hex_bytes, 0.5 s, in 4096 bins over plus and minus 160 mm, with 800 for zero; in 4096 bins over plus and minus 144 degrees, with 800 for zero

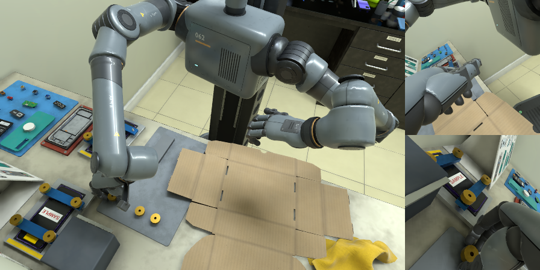R -218 674 323, 1 100 1, -97 0 26, 26, tips 17 26 124, 25 68 125, 6 68 125, -13 40 66. L 211 513 412, 2 97 23, 88 9 -47, 0, tips 67 -95 79, 27 -81 105, 6 -85 111, -16 -79 106. Camera 1516, 4 77 64, 100 -5 0

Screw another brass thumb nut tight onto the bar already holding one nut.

800800800800800800F4680F8A67CC7F879E7E58007BA7E68008007E5800800800800800800FFF800800800800800800800800800800800800
